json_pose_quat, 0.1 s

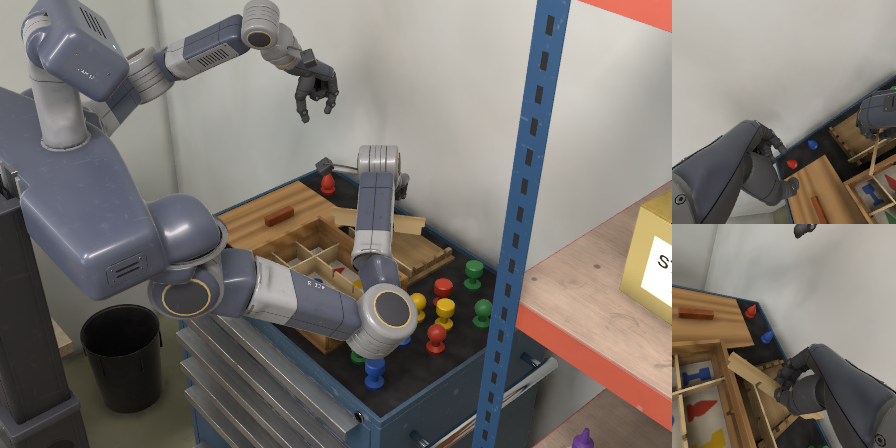R 595 -62 138, 8 6 -100, 77 63 9, 0, tips 15 40 124, 23 54 125, 6 54 125, -10 42 56, -22 41 51. L 579 106 297, 0 0 -100, -100 0 0, 24, tips 15 -20 124, 15 -74 125, 6 -43 74, -10 -40 66, -22 -39 60. Base. Camera -350 -1043 1090, 53 62 -58, 76 -65 0
{"right": {"position": [0.595, -0.062, 0.138], "rotation": [0.022, 0.427, 0.903, 0.041], "gripper": 0.000, "thumb": [0.015, 0.040, 0.124], "index": [0.023, 0.054, 0.125], "middle": [0.006, 0.054, 0.125], "ring": [-0.010, 0.042, 0.056], "little": [-0.022, 0.041, 0.051]}, "left": {"position": [0.579, 0.106, 0.297], "rotation": [0.001, 0.707, -0.707, -0.001], "gripper": 0.024, "thumb": [0.015, -0.020, 0.124], "index": [0.015, -0.074, 0.125], "middle": [0.006, -0.043, 0.074], "ring": [-0.010, -0.040, 0.066], "little": [-0.022, -0.039, 0.060]}, "base": [0.000, 0.000, 0.000]}

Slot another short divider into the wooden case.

{"right": {"position": [0.559, -0.061, 0.139], "rotation": [0.015, 0.349, 0.936, 0.043], "thumb": [0.016, 0.052, 0.120], "index": [0.022, 0.048, 0.123], "middle": [0.006, 0.048, 0.122], "little": [-0.021, 0.041, 0.052]}, "left": {"rotation": [0.000, 0.707, -0.707, -0.002], "thumb": [0.015, -0.019, 0.125], "middle": [0.006, -0.044, 0.073], "little": [-0.021, -0.039, 0.060]}}
